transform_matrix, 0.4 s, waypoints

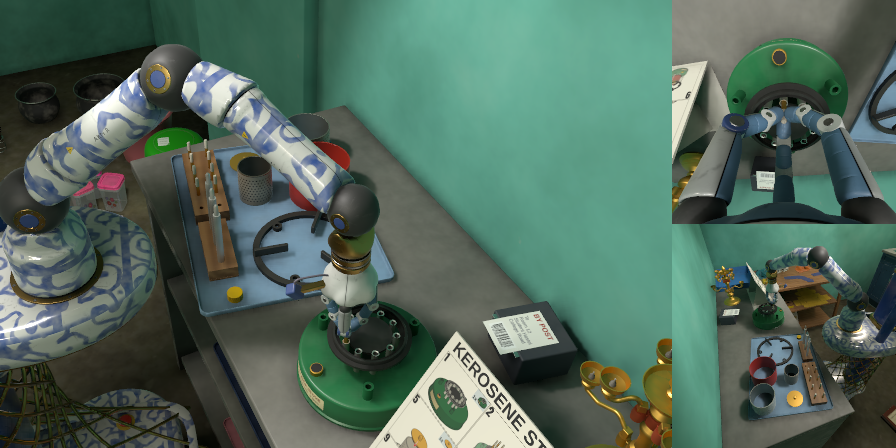R 526 -269 157, 1 -1 -100, 42 91 0, 2, tips 0 -9 146, 8 4 146, -8 4 146. Base. Camera 284 -960 1052, 22 70 -68, 96 -26 4
matrix: -0.908 0.420 0.013 0.526 0.419 0.908 -0.011 -0.269 -0.017 -0.005 -1.000 0.157; gripper: 0.002; thumb: 0.000 -0.009 0.146; index: 0.008 0.004 0.146; middle: -0.008 0.004 0.146
base: 0.000 0.000 0.000

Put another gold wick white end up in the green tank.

matrix: -0.908 0.419 0.014 0.526 0.419 0.908 -0.013 -0.269 -0.018 -0.006 -1.000 0.136; gripper: 0.000; thumb: 0.000 -0.008 0.145; index: 0.007 0.003 0.145; middle: -0.006 0.003 0.145
